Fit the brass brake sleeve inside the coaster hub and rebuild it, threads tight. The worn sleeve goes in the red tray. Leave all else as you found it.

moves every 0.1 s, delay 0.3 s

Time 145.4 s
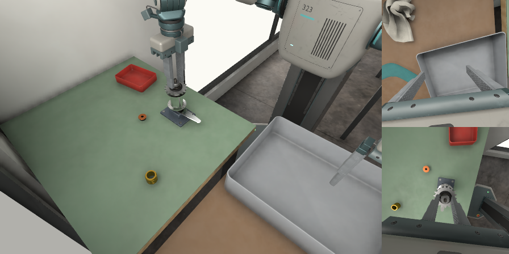C549 R482616400500600501574500568035e466547483 L586613297500600500432500573128e670559295

R501499501500573500500e504489497
R501499502500573500500
R501499501500573500500
R500499501500574500500e504488497
R500500501500574500500
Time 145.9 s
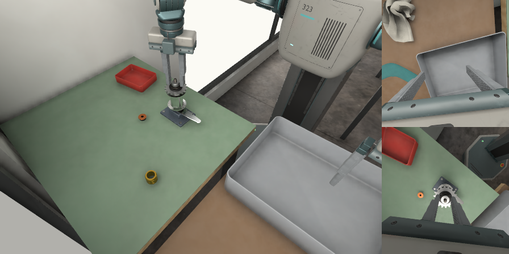C549 R482616400500600501595500467035e467543484 L586613297500600500432500573128e670558295

R500499501500574500500
R501499501500573500500e505487497
R501499501500573500500
R501499501500573500500
R501499501501559500500e506486496
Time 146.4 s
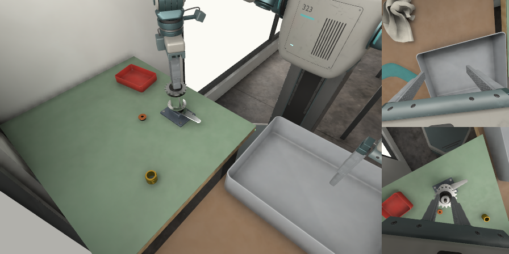C549 R482616400501600500525500403035e469537484 L586613297500600500432500573128e670558295

R500499501500537500465
R500499501500517500500
hold
hold
hold
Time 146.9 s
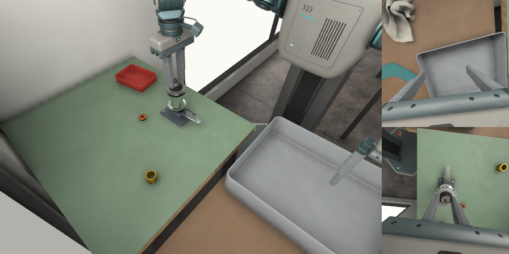C549 R482616400501600500428500430035e472531483 L586613297500600500432500573128e670559295

R501499502500484500500
R501499502500461500500
R501499502500440500500
R501499502500429500500
R501499502500426500500e494515498
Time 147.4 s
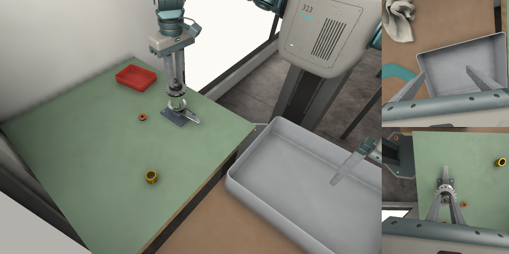C549 R482616400500600500427500432025e472531483 L586613297500600500432500573128e670559295

R500499502500426500500
R500499502500426500500
R500499501500426500500e495514498
R500499501500427500500
R500499501500428500500
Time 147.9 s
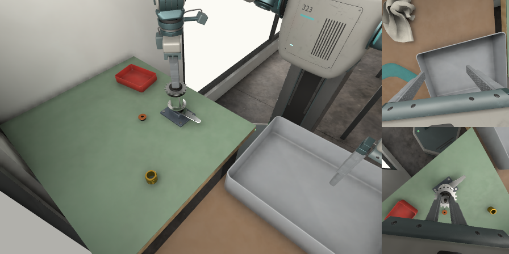C549 R482616400500600500516500401025e469537484 L586613297500600500432500573128e670558295

R500499501500429500500e497510498
R501499501500429500500
R501499501500429500500
R501499501500429500500
R501499501500429500500e497511498
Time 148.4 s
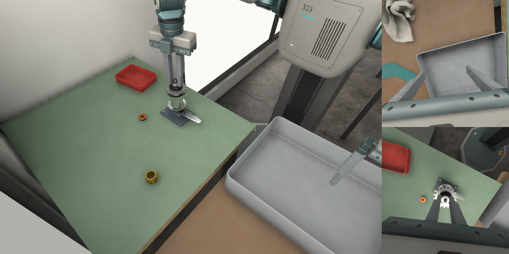C549 R482616400500600501595500469025e467543484 L586613297500600500432500573128e670558295

R501499501500430500500
R501499501500430500500
R501499501500430500500e498509497
R502499501500429500500
R502499501500429500500
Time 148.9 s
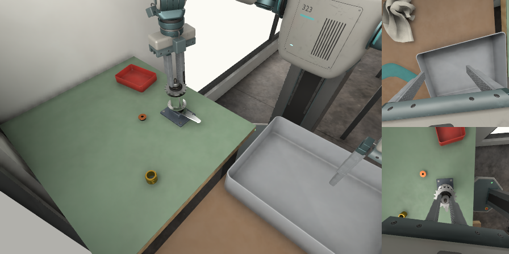C549 R482616400499600500574500567025e466547484 L585613297500600500432500573128e670559295

R502499501500429500500e498509498
R502499501500430500500
R502499501500430500500
R502499502500430500500
R502499502500431500500e499507497
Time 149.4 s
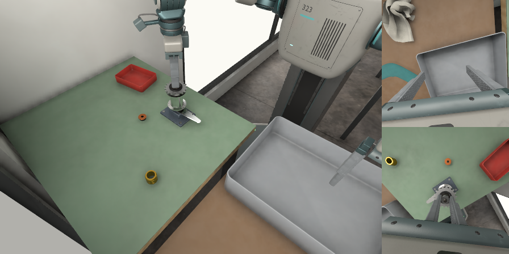C549 R481616400499600500478500598025e465551484 L585613297500600500432500573128e670559295

R502499502500448500500
R501499502500471500500
hold
hold
hold
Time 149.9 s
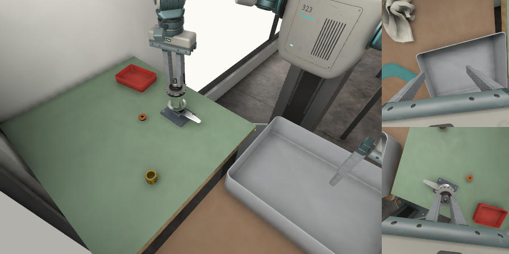C549 R482616400500600499406500535025e464555484 L586613297500600500432500573128e670559295

R501499502500500500510
hold
hold
hold
R500500501500502500500
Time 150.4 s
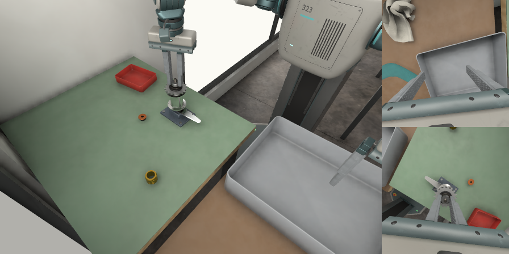C549 R482616400500600499403500526034e464555484 L586613297500600500432500573128e670559295

R500500501500519500500
R501500501500542500500
R501499501500560500500
R501499501500568500500e502491497
R500499501500569500500
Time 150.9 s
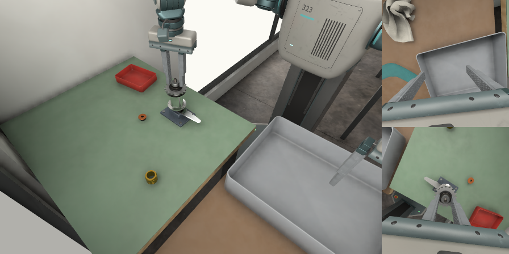C549 R482616400500600499407500536035e464555484 L586613297500600500432500573128e670559295

R500499501500570500500
R501499501500570500500e502491498
R501499501500570500500
R500499501499570500500
R500499501499570500500e502492499
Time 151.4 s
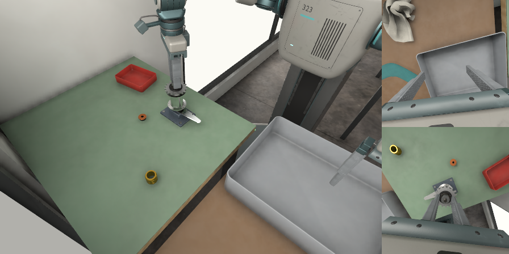C549 R482616400499600500480500598035e465552484 L586613297500600500432500573128e670559295

R500499501499570500500
R501499501500570500500
R501499501500570500500e503490498
R501499501500571500500
R500499501500573500500
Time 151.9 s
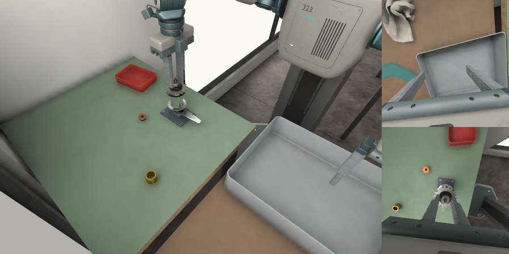C549 R482616400499600500568500574035e466548484 L586613297500600500432500573128e670558295

R501499501500574500500e503489499
R501499502500574500500
R501499502500573500500
R501499501500573501500e504488499
R500499501500573501500
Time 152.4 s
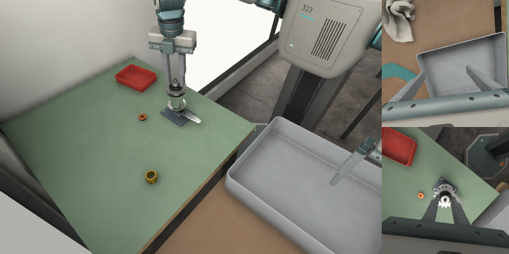C549 R482616400500600501594500465035e467543483 L586613297500600500432500573128e670559295

R500499501500574500500e505486498
R500499501500574500500
R500499501500574500500
R501499501500573500500e506485497
R501500501500566500500
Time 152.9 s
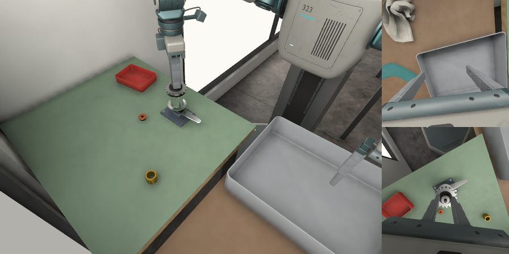C549 R482616400500600501523501403035e469538484 L586613297500600500432500573128e670559295

R501499501500546500500
R501499501500525500465
hold
hold
hold
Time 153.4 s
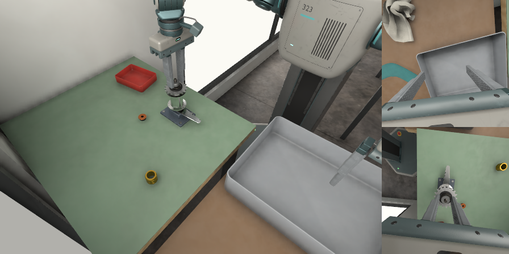C549 R482616400501600500428500431035e471532483 L586613297500600500432500573128e670558295

R501499502500492500500
R501499502500471500500
R501499502500448500500
R501499502500432500500e494514499
R501499502500426500500
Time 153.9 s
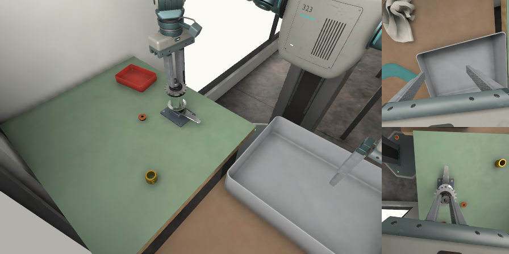C549 R482616400501600500428500431025e471531483 L586613297500600500432500573128e670558295

R500499502500426500500
R500499502500426500500
R500499501500426500500e495514498
R500499501500426500500
R500499501500427500500
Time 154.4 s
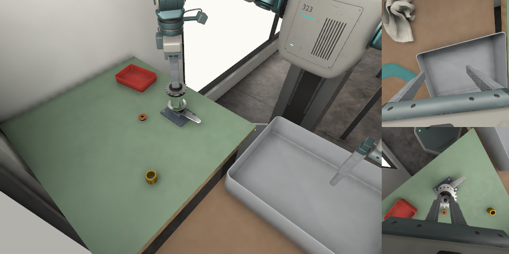C549 R482616400500600501508501400025e469537484 L586613297500600500432500573128e670558295

R500499501500428500500e496513499
R501499501500429500500
R501499501500430500500e497510499
R501499501500430500500
R501499501500430500500
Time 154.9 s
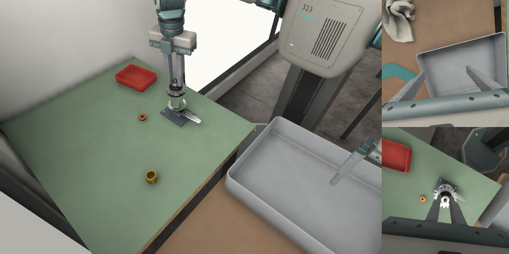C549 R482616400500600501596501471025e467543484 L586613297500600500432500573128e670558295

R501499501500429500500e498509497
R501499501500429500500
R501499501500429500500
R501499501500430500500
R502499501500430500500e498509498
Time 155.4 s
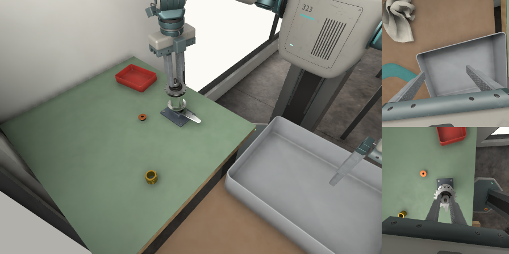C549 R482615400499600500573500569025e466547484 L586613297500600500432500573128e670558295

R502499501500430500500
R502499501500429500500
R501499501500429500500e498509498
R501499501500429500500
R501499502501430500500
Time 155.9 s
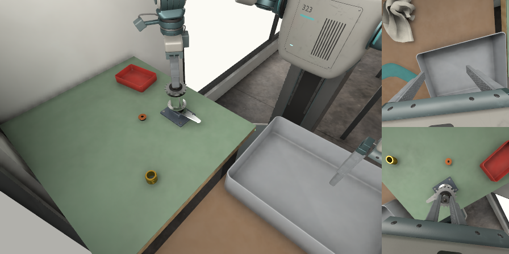C549 R482615400499600499477500597025e465551484 L586613297500600500432500573128e670559295

R501498502500440500500
R501496502501462500500
R501495502
hold
hold
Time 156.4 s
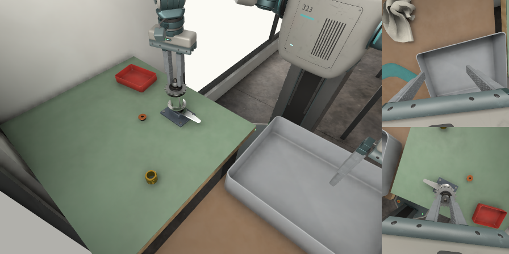C549 R482615400500600499408500540025e464555484 L586613297500600500432500573128e670558295

hold
R501488502500503500500e502491498
R501477502500506500500
R501466502500511500500
R499465502500515500500
R491471505500521500500
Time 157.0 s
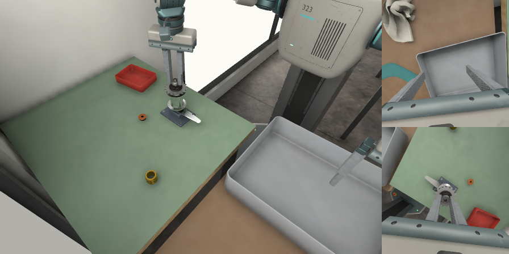C549 R482614400500600500403500526025e464555483 L586613297500600500432500573128e670559295

R479482509500524500500
R464502516500527500500
R452521521499529500500e497513524
R449539523500531500500e496520526
R452550522500531500500
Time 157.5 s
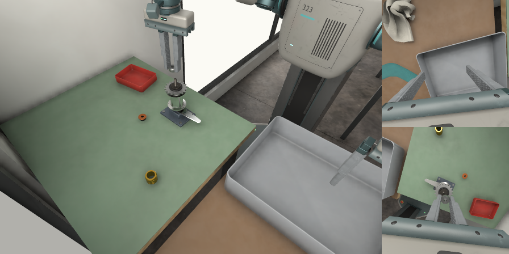C549 R480602401500600500411500545025e466548484 L586613297500600500432500573128e670559295

R460559519500529501500
R467565515500527501500
R476569511500524501500
R483570508499521501500e497531504
R490562505499516501500e498526502
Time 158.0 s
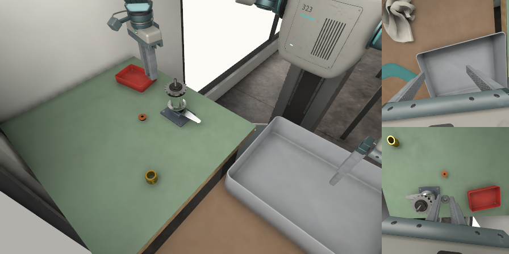C549 R459617409501600500442500581025e464556494 L585613297500600500432500573128e670559295

R495551504499511501500
R499535502
R500522501500502500500
hold
R501503500
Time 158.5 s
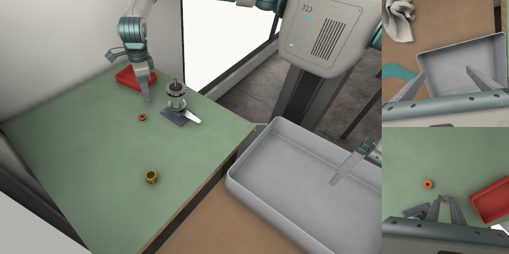C549 R451644412500600500467500594025e463569497 L585613297500600500432500573128e670559295

hold
hold
R501500501500500500515
hold
hold
hold
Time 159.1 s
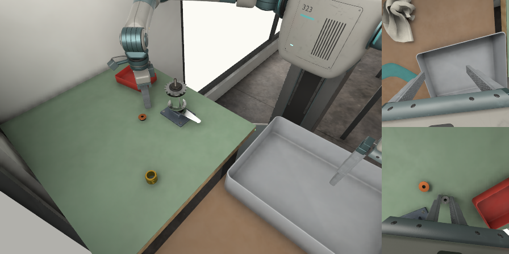C549 R451651413500600500470500595025e463572497 L586613297500600500432500573128e670559295

R501490500
R501476500
R503455499500500500503
R507436498
R513424495e503465496
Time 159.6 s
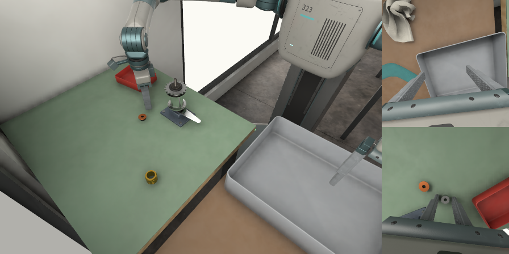C549 R451651413500600500470500595040e463572497 L586613297500600500432500573128e670559295

R521421493
R531424489500500500500
R540429485
R550440480
R557455477e506470470
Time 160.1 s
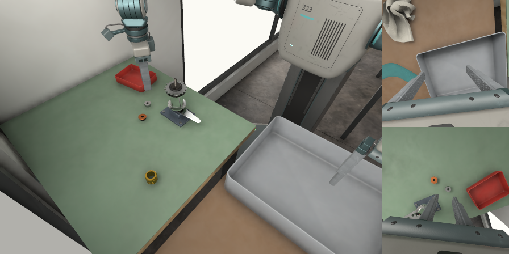C549 R456622411500600500470500595043e464560496 L586613297500600500432500573128e670559295

R555478478
R543502484
R526525491
R512541497
R504542500
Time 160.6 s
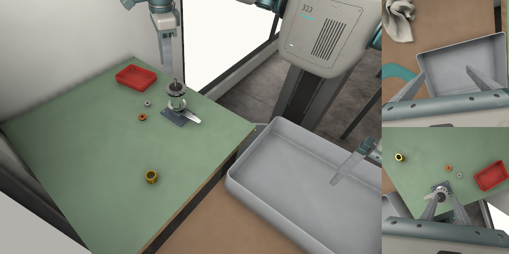C549 R477602402499600500470500595043e466547487 L586613297500600500432500573128e670559295

R501532501
R500518501
R500508501
R500503501500500500460
R500501501500500500460
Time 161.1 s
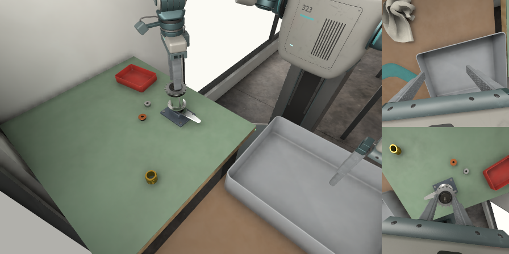C549 R482617400500600500470500595043e465553483 L585613297500600500432500573128e670559295

R500500501500500500465
hold
R500503501
hold
hold
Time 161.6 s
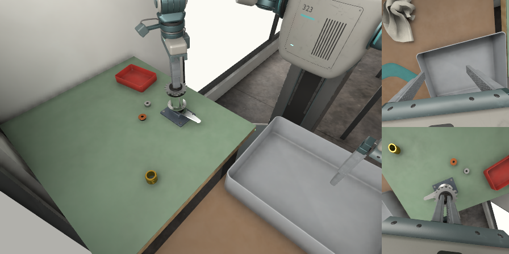C549 R482617400500600500470500595009e464554483 L586613297500600500432500573128e670559295

hold
R500503501500500500535
hold
hold
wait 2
R500500501
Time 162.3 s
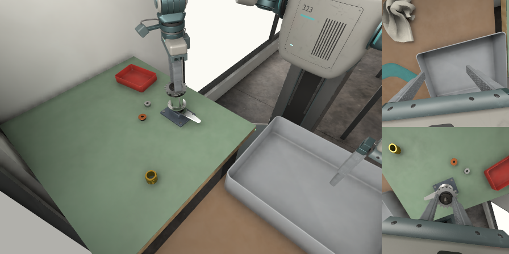C549 R482618400500600500470500595044e464554483 L586613297500600500432500573128e670559295

R500501501499500500460
R500501500500500500460
R500501501500500500467
hold
hold
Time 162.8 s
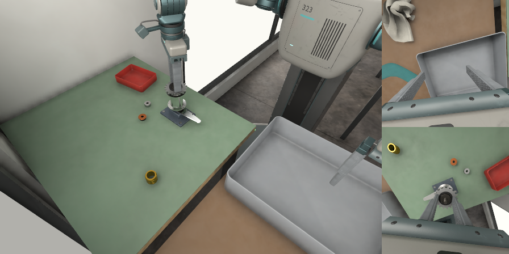C549 R482618400500600500470500595033e464554483 L586613297500600500432500573128e670559295

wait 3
R501490501e501493499
R501478501e503486498
R501467501
R501461501
R501460501
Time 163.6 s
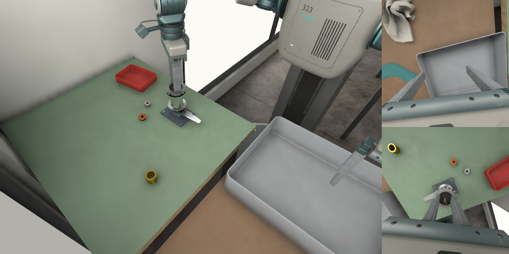C549 R482618400500600500470500595033e464554483 L586613297500600500432500573128e670559295

R501460501
R500461501
R501463499
R504469490
R508479478e506486474
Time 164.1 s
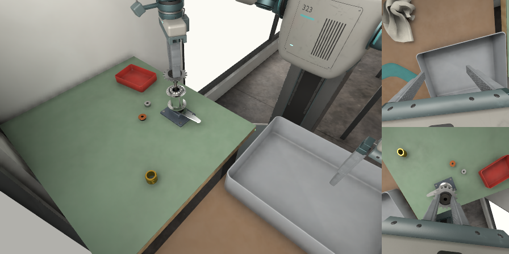C549 R482603400500600500470500595033e466546483 L586613297500600500432500573128e670559295

R513499462e506493460
R516519451e506502450
R517540448e504516447
R516552451e503524451
R513561460e501531460
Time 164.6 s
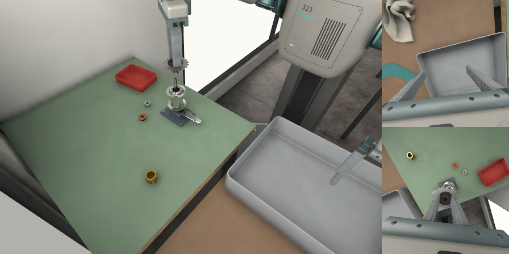C549 R483592396500600500470500595033e469540476 L586613297500600500432500573128e670558295

R511566468e501534465
R508570477
R506571483
R504565491
R502554496
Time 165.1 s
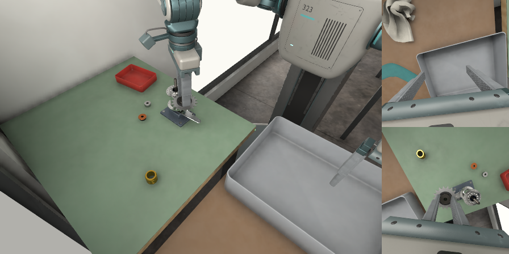C549 R490614373500600501470499595033e470549456 L586613297500600500432500573128e670558295

R501537500
R501522502
R501510502
hold
hold
